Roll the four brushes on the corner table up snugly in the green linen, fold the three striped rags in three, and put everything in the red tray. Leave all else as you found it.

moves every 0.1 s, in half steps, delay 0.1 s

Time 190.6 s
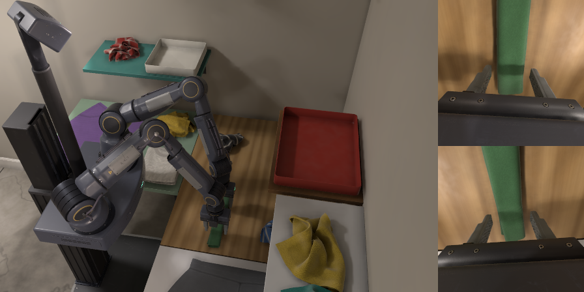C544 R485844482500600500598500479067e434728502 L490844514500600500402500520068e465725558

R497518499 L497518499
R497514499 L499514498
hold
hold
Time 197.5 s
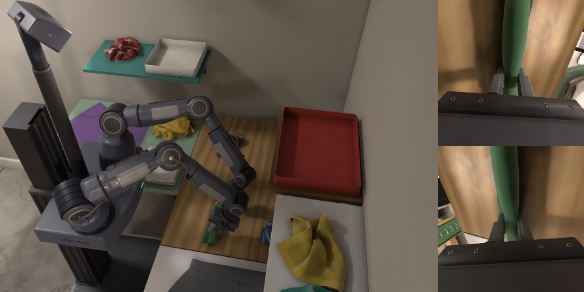C544 R482845482457590509588544482021e447744490 L489845514457590509412456519020e470745554

R510500497501502506500 L510500497501500506500
R508500498501502506500 L508500498501500506500
R505500497500500504500 L505498497503500505500
R503500498501500502500 L502500499
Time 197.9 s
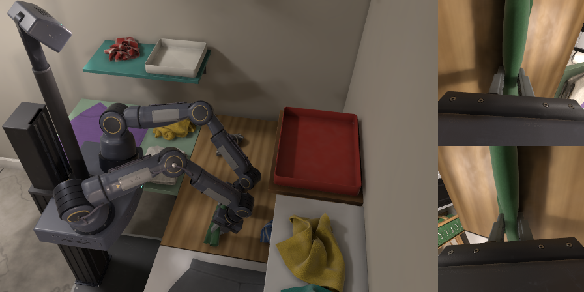C544 R484846482452587510585549482021e449748486 L491846514452587510415451518020e471749551

hold
L498498501500500500497
R497498499
hold
hold
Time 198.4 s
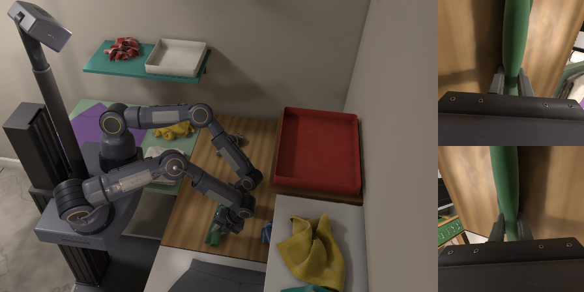C544 R485846482451587511585550482020e449750485 L491846514451587511415450518020e471750550

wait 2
R497498499500500500490 L497498499499500498490
R497498499499500498496 L497498499499500498496
R497498499498500497500 L497498499500500496500
R497498499500500496506 L497498499500500496506
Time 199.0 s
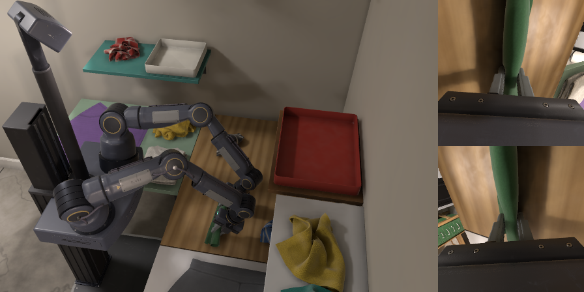C544 R484846482452587510585549482020e449749486 L491846514452587510415451518019e471750551

hold
R498498501500500496500 L497498499498500497500
R500494500498500492500 L499492498498500492500
R502486499497500490504 L502486499498500489504
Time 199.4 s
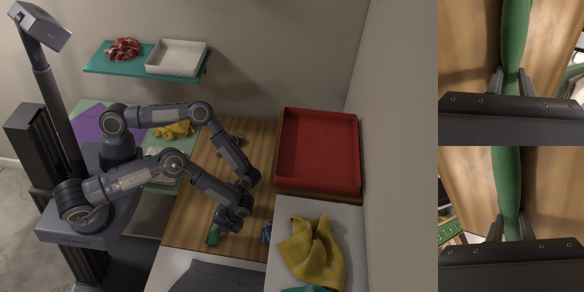C544 R484846482454588510586547482026e448747487 L491846514454588510414453518025e471748552

R503480498497500488500 L503480498497500488500
R505476497497500488500e490466506 L505476497497500488500e496476516
R505474497497500488500 L506474499497500488500
R503476498497500488496 L503476498497500488497
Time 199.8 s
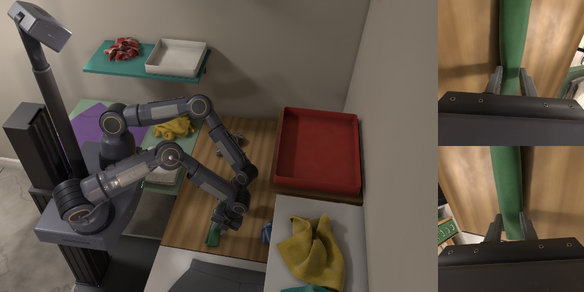C544 R485842482462592508590539481030e446741490 L492842513462592508410461519029e470742554

R497480499497500483500 L496480500497500483500
R488486503496500479491 L488486503496500479491
R480488505495500477500 L481488504495500477500
R474488504495500477486 L475490506495500477490
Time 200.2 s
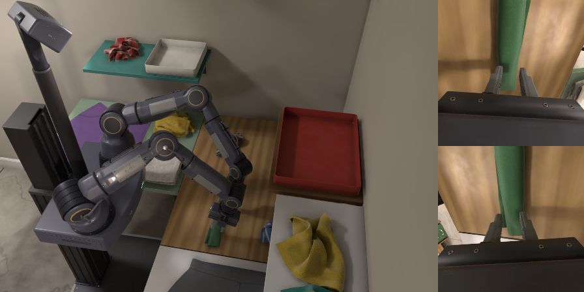C544 R485838482473596506594527480030e441733494 L492838514473596506406473520025e468734558

R470490504495500477500 L470490504495500477500
R468490505494500478494 L468490505495500477494
R471492506494500478500 L471490506495500477500
R475492506495500477500 L476492503495500480500
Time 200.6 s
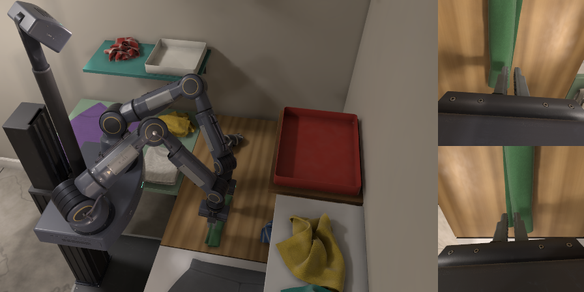C544 R480836483490599502597511479009e433723501 L486836515490599502403490520009e464723561

R485494502 L484494500497500488500
hold
R499500498499500498500
L500500500500500500500
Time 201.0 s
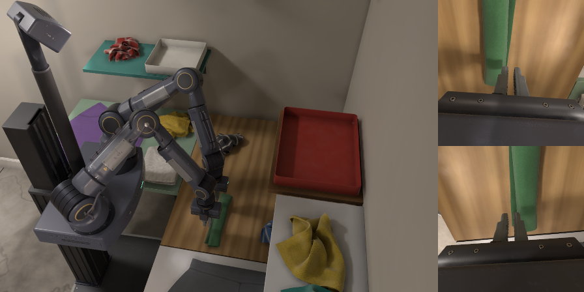C544 R476835484500600500598500479009e428719503 L483835515500600500402500521009e461716560

R497498499500500500500
hold
hold
R507504496500500500518 L507504496500500500518
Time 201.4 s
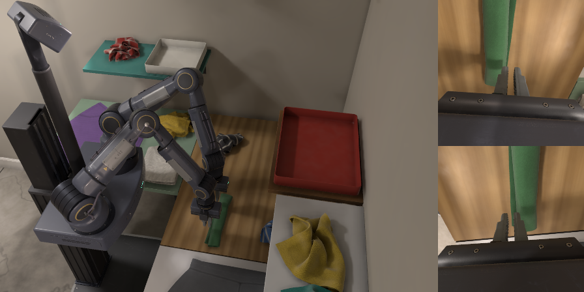C544 R476835484500600500598500479009e427719504 L483836516500600500402500521009e461717560

R517510494500500500535 L517508494500500500535
R524514493 L524512493
R525514492500500500540 L525514494500500500540
R522514494500500500537 L522516494500500500540
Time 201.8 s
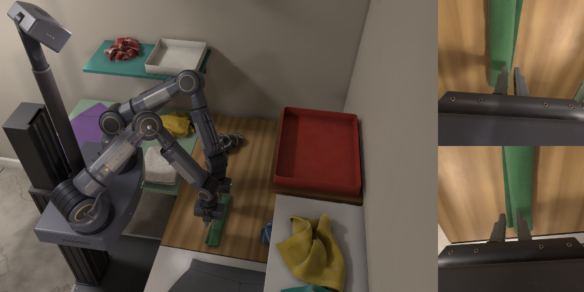C544 R480837483500600500598500479025e430722503 L487837515500600500402500521009e462719560

R517516494 L517516494499500498540
R510520497 L510518497499500498540
R505522497 L506520499502500499540
R502524499 L503524498
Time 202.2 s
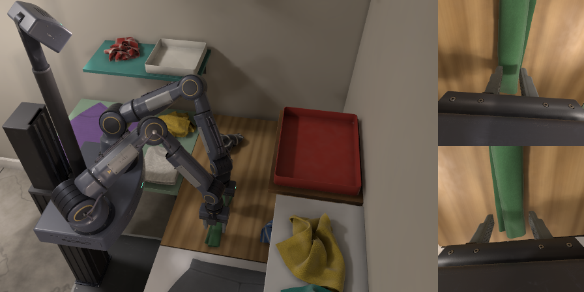C544 R484841482500600500598500479062e433726502 L491841514500600499402500521036e464724559

R502524499 L501524497
R502522499 L502522499
R502518499 L502518499
R500510500 L500510500
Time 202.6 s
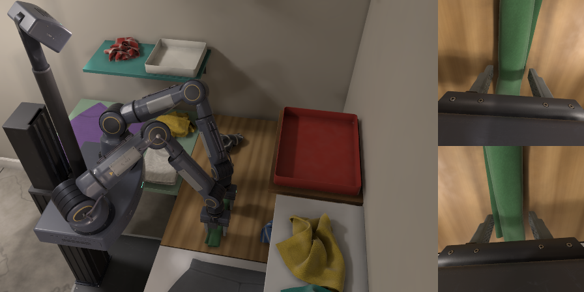C544 R485847482500600500598500479062e435730501 L492846514500600500402500521062e466728557

L497502499
hold
hold
R499498498500500500497 L499498498500500500497
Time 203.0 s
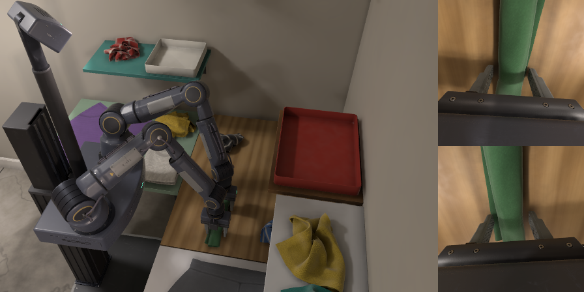C544 R485848482500600500598500479062e436731501 L492848514500600500402500521062e466729557

hold
hold
L497498499500500500497
R497500499502500499497 L497498499500500500497
hold
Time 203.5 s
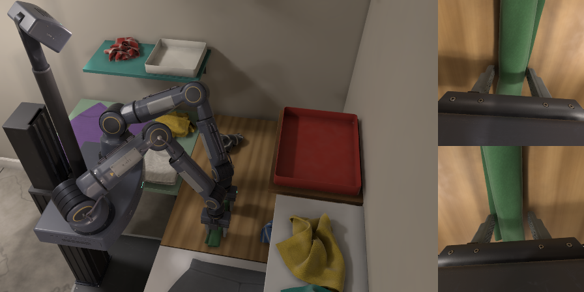C544 R485848482500600500598500479059e436731501 L492848514500600500402500521058e466729557

R499498498500500500497 L499500498500500500497
R499498498
R497498499499500498497 L497498499500500500497
hold
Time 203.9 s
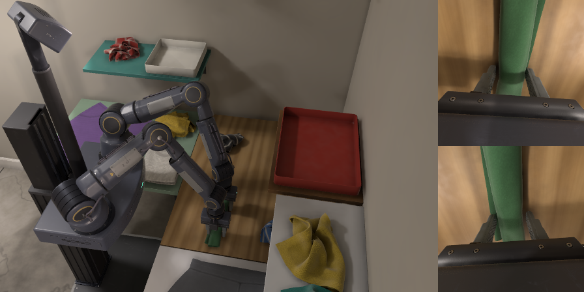C544 R485848482500600500598500479053e436731501 L492848514500600500402500521053e466729557

R497498499500500500497 L497498499499500498497
hold
R499500498500500500497 L500498500500500500497
hold
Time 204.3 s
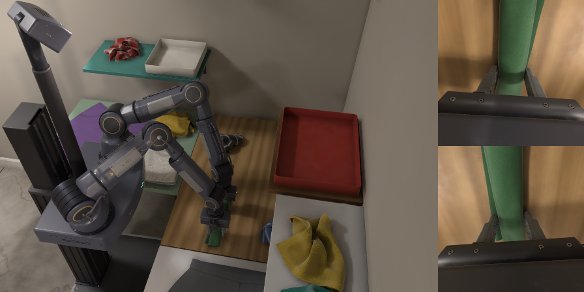C544 R485848482500600500598500479047e436731501 L492848514500600500402500521047e466729557

R499498498500500500497 L497498499500500500497
hold
R497498499500500500497 L499500498502500499497
hold
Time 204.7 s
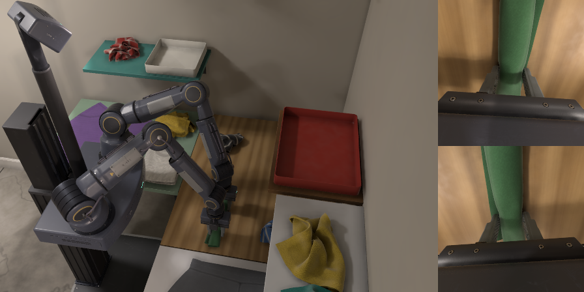C544 R485848482500600500598500479041e436731501 L492848514500600500402500521041e466729557

R498500501500500500497 L497498499500500500497
hold
R499498498502500499497 L497498499500500500497
hold
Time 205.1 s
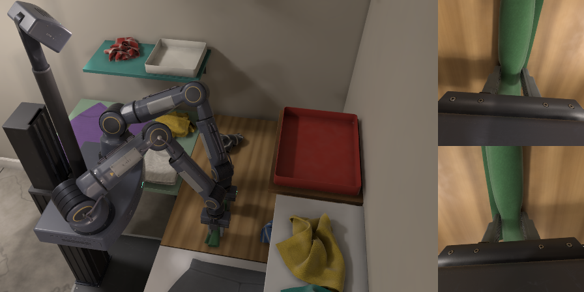C544 R485848482500600500598500479035e436731502 L492848514500600500402500521035e466729557

R497500499500500500497 L499500498500500500497
hold
R499498498500500500497 L497498499500500500497
R499498498 L497498499
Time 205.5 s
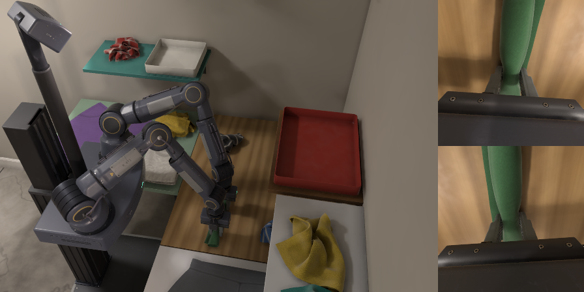C544 R485848482500600500598500479029e436731501 L492848514500600500402500521029e466729557

R499498498500500500497 L497498499500500500497
hold
R497498499500500500497 L497498499500500500497
hold
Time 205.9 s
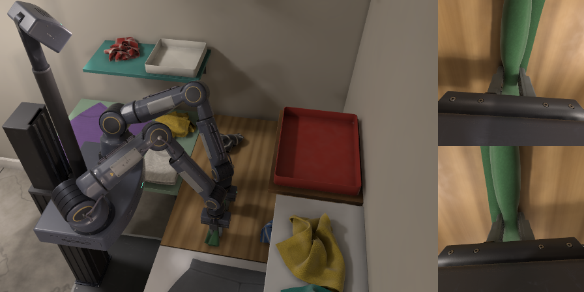C544 R485848482500600500598500479024e436731501 L492848514500600500402500521023e466729557

R497500499500500500497 L499498498500500500497
hold
R499500498500500500497 L497500499500500500497
hold
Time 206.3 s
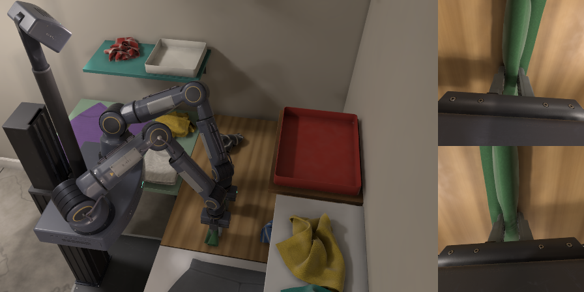C544 R485848482500600500598500479021e436731501 L492848514500600500402500521020e466729557

R503498498501500497500
R506500499501500497497
R503500498 L506500499501500497500
hold
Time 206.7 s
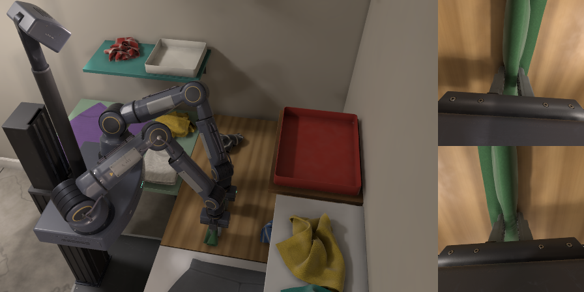C544 R485848482500600500598500479020e436731501 L491848514499600500402499521020e466729557

R499500498500500500497 L500500500499500498497
hold
hold
R496500500500500500497
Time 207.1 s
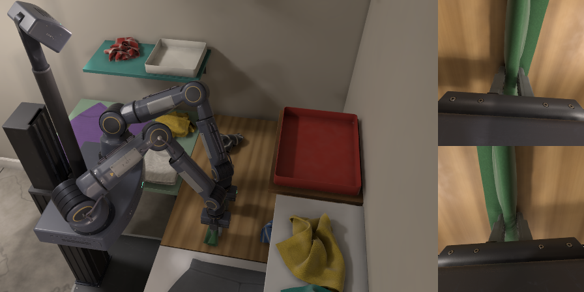C544 R485848482500600500598500479019e436731501 L492848514501600499402501521019e466729557

L491500501
R493500500499500498491 L491500501502500499490
R495502499499500494500 L495502499501500495500
R495504499499500491504 L495504499499500491504
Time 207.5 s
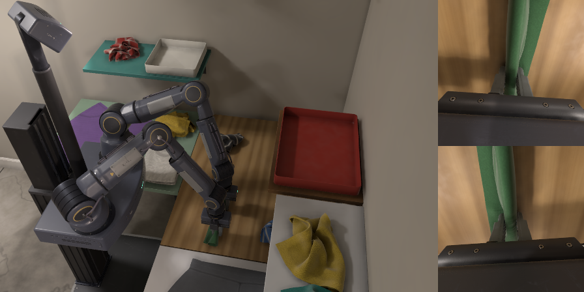C544 R486848482501600499598499479017e436731502 L493848514501600500402501521017e466728557

R493504500499500491500 L495506499498500489500
R494504501499500494511 L494506501499500494511
R498506501500500500500 L496506500
R506502499501500502506 L502506499499500503519
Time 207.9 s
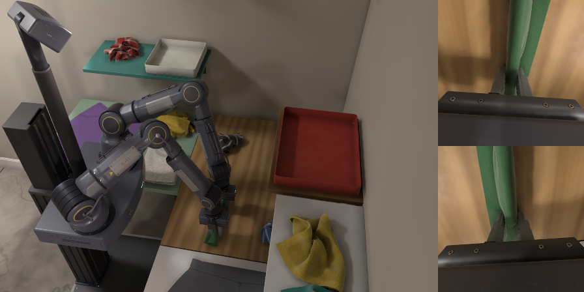C544 R485848481508600498597492479028e434730502 L493848513508600499402508520014e465726554

R508500498502500503500 L505506497500500504500
R505500497500500504506 L506506499502500503526
R505500497 L506500499
R505500497500500500506 L502500499501500502506
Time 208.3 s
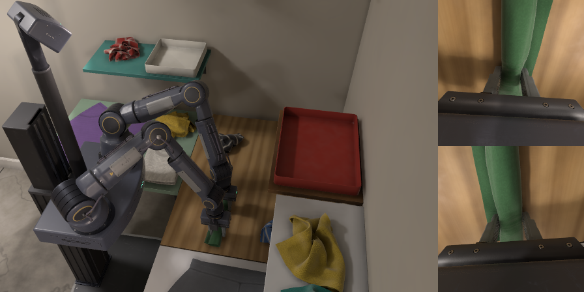C544 R487848481505600499598495479040e435731502 L494848513506600499402506520039e466728555

R505500497 L505500497
R503496498500500500500 L503494498
R502486499 L502486499500500500500
R498478501500500500500 L498478501
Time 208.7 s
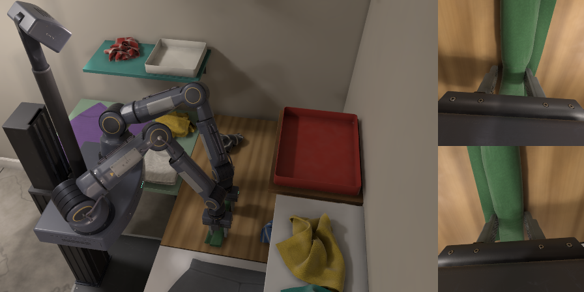C544 R488848481504600499598495479046e436732501 L495848513505600499402505521045e466728555

R496474500501500502500 L496476500
R497476499 L496474500500500500500
R498476497 L497476499
R492482498500500500490e495482496 L493482500500500500490
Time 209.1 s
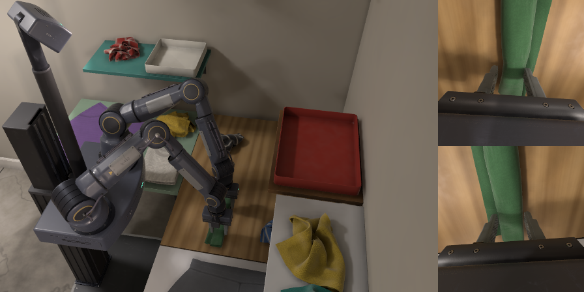C544 R488844481504600499598496479046e435729502 L495844513504600499402504520045e465725557

R482490501 L484490500
R477498505501500497479 L478498502500500500479e497494507
R477500505 L477500505499500498500e497494507
R475500506499500498487 L475500506499500498489
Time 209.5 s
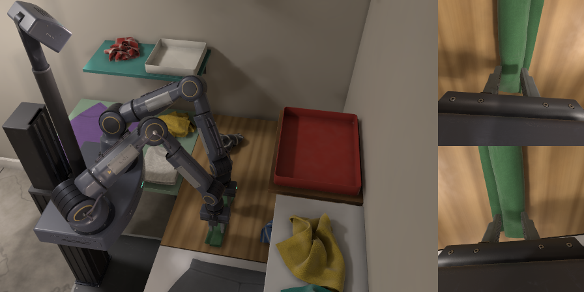C544 R485841481504600499598496479027e433725502 L492841513504600499402504520026e464723558

R477500505498500497500 L474498504501500497500
R476500503498500497493 L476500503501500497492
R476500503501500497500 L476500503
R480500502 L480500502499500498500
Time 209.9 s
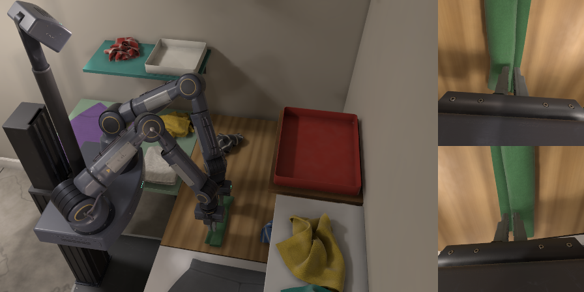C544 R481842483506600498598493479005e430723503 L487842515506600499402506520003e463720557

R489500502
hold
hold
hold
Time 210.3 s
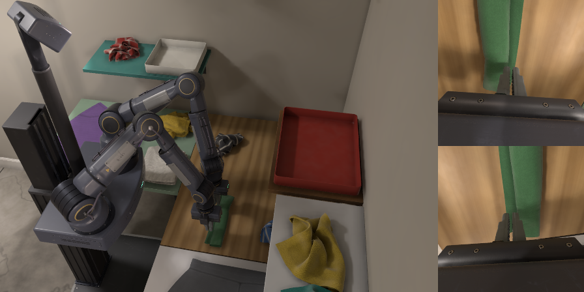C544 R478842483507600499598493479005e429722503 L485842515507600498402507520003e462719556

R497506499498500497500 L495508499500500496500
R495514499499500494504 L491516496499500494500
R493518500499500494504 L490518495499500494500
R495518499499500494504 L492516495499500494500
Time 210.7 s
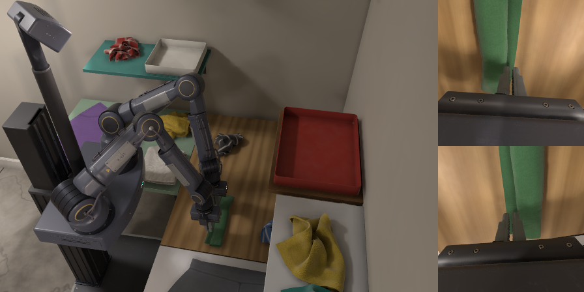C544 R478844483509600498597490479005e429722504 L484844515509600498403510520003e462719554

R498516501500500496504 L496514498
R502512499 L499512498
R503510498 L502510499
R503508498 L503506498
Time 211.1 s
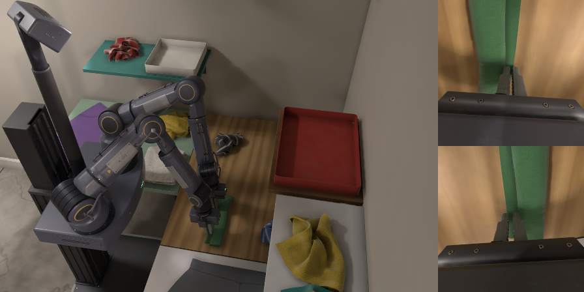C544 R478847483512599497597488479008e431724504 L484847514511599497403512520003e463720550

R502506499 L503504498
R502504499500500500503 L502504499
R501502497500500500497
R499500498
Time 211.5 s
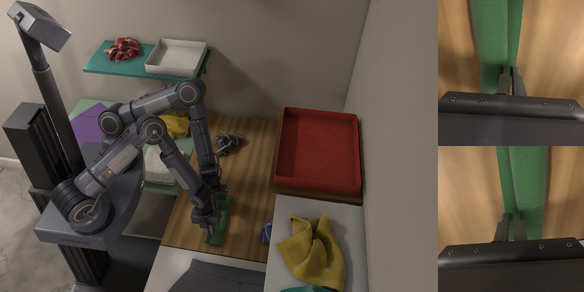C544 R479849483512599497597488479008e432725503 L485848514511599497403512520003e463721550

L499500498502500499497
hold
R499500498500500500506
L497498499500500500506
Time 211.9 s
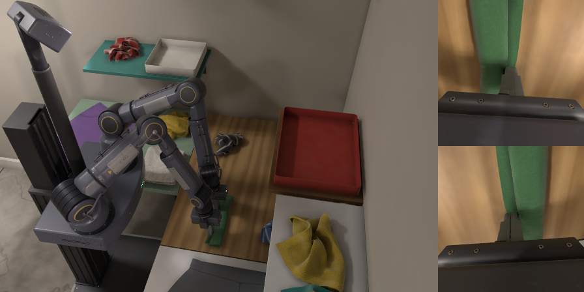C544 R479849483512599497597488479000e432726503 L485849514512599498403512520000e463721549

hold
R497500499
hold
hold
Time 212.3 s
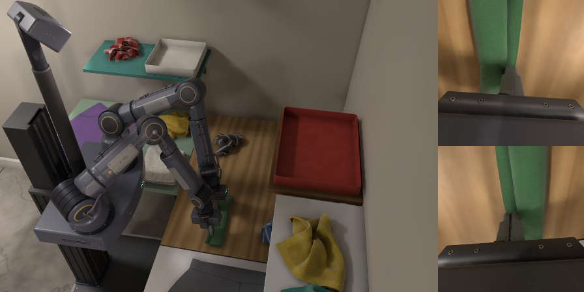C544 R479849483512599497597488479002e432726503 L485849514512599498403512520002e463721549

R500500500500500500507 L502498499499500498507
R502500499500500500509 L503498498500500500509
R503500498 L503498498
R503500498500500500505 L502500499500500500505
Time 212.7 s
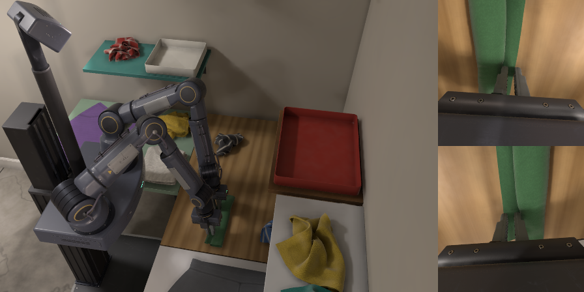C544 R479848483511599497597488479011e432726503 L485848514512599498403512520011e463721550

R503500498501500502500 L503498498499500503500
R503500498502500503504 L503498498500500504504
R505500497500500504500 L503500498500500504500
R503500498500500504504 L503500498502500503504
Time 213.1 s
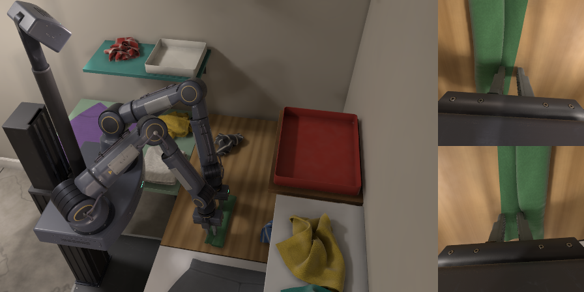C544 R480848483509600498597490479020e432727503 L486849514509600498403510520020e464723552

R503500498 L504498500501500502500
R503500498501500502505 L503498498501500502504
R505500497501500502500 L503498498501500502500
R505500497501500502504 L503500498499500503505
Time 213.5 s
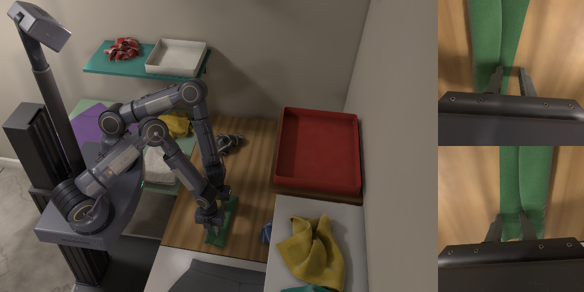C544 R481848483507600498598493479029e433728503 L488849514507600499402508520027e465724553

L503500498499500503500
R503500498501500502505 L502498499501500502504
R503500498 L502498499
R503500498 L503498498
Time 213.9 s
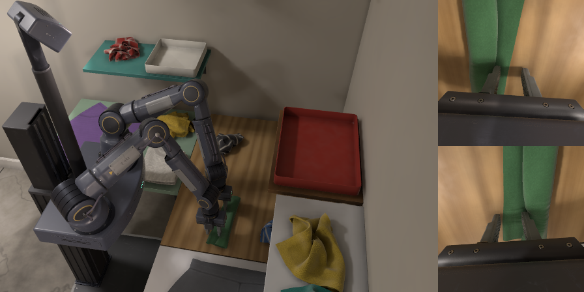C544 R483849482506600499598494479037e434729503 L488849513506600499402506521036e465726554

R502498499500500500500
hold
hold
hold
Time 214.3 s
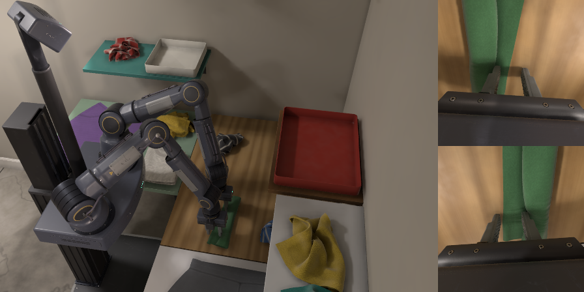C544 R483849482505600499598495479037e434729502 L489849513506600499402506521036e465726554

hold
R497494499499500498491 L497494499499500498492
R497488499500500496483 L497488499499500498483
R497484499500500496500 L497484499500500496500
R497488499500500496482 L496488498500500496477
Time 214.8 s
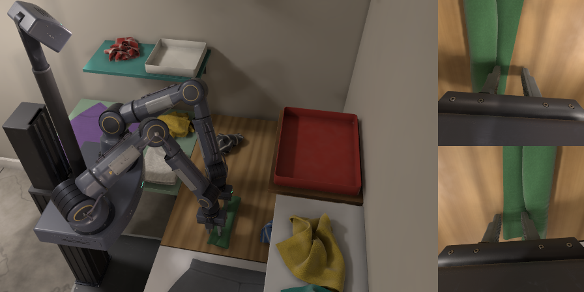C544 R483847482507600499598493479028e433728503 L489847513507600498402507520036e465725555

L499492498
R499496498499500498496 L503496498500500500488
L510498497
R502498499500500500497 L512500497
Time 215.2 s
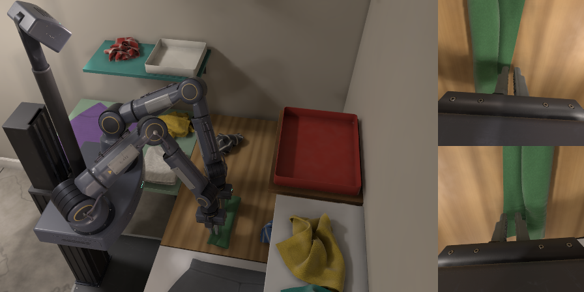C544 R483846482509600498597491479013e432727503 L490846513508600498402508521008e464723554

L511498498
R501500497 L508498498
R499502498 L505502497501500497500
R499504498499500498500 L503504498500500496503
